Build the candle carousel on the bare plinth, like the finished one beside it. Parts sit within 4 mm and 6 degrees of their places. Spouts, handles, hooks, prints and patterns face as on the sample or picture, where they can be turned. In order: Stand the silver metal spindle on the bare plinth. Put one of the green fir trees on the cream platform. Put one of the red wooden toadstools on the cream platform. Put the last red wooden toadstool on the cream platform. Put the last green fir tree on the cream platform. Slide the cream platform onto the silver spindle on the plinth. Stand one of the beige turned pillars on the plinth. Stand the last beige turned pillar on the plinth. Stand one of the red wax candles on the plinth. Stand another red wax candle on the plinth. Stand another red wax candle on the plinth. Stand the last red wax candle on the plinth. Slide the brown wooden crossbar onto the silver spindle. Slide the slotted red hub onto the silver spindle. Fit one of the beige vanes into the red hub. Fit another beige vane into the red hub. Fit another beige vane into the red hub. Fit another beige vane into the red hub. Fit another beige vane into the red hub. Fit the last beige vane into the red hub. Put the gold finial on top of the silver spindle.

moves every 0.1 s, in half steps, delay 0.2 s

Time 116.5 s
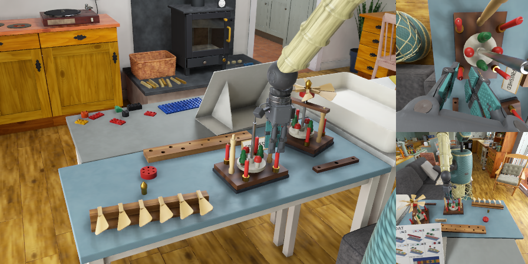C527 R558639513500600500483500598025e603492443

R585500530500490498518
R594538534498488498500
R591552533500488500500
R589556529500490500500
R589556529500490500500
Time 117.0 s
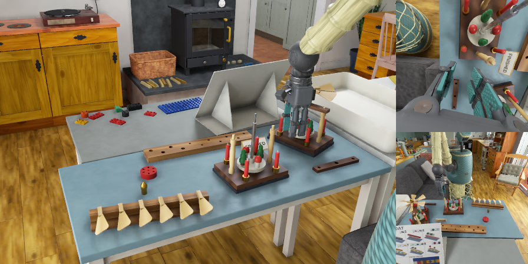C527 R577635520500600500475500597042e619492448

R589558531502488498500
R589556531502488498500
R589554529502490500500e541528548
R586554528502490500500
R577556526500490498500
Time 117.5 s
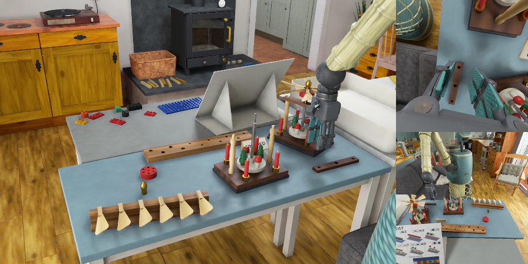C527 R602650529500600500465500594043e634499463

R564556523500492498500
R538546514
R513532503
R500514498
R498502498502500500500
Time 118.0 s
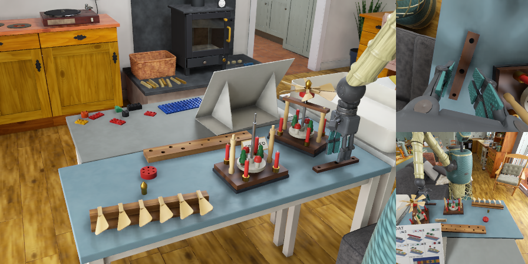C527 R618665535500600499459501591043e641506474

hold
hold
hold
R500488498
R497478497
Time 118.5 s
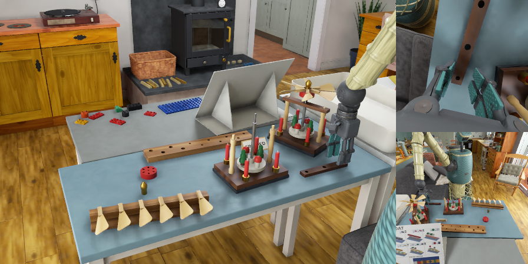C527 R618666535500600500459500591043e640507474

R477472487
R456476475
R444496467
R446516469
R467526481
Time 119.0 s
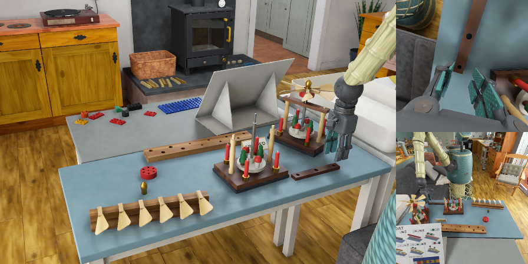C527 R612661531500600500459500591043e635503469

R488524494
R498514498
hold
hold
hold
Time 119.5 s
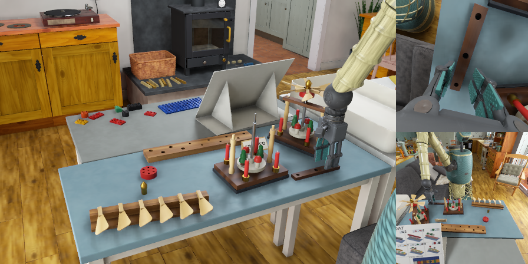C527 R606666528500600500459500591043e631504472

R502490500
R498480498
R484472491
R469474482
R462496478
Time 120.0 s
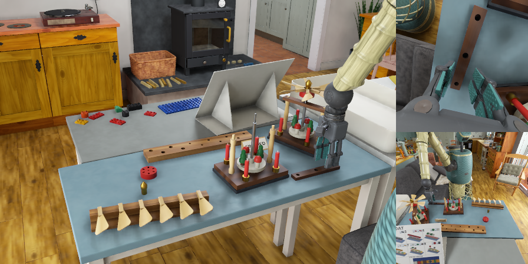C527 R605663527500600500459500591043e631502469

R464520477
R477526487
R493520495
R500510498
hold
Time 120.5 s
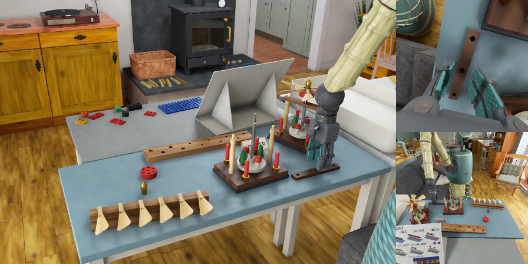C527 R597665523500600500459500591043e624503470

hold
hold
R500508500
R500520500
R498526500
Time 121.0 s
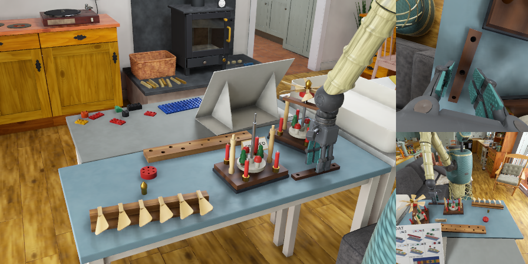C527 R597667523500600500459500591043e624504471

R500522498
R500512498
hold
hold
R500498500500500500460
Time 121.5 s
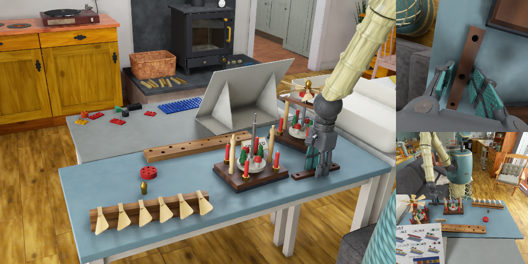C527 R597671523500600500459500591043e622506474

R500498500500500500460
R500500498500500500462
R500500498
hold
hold
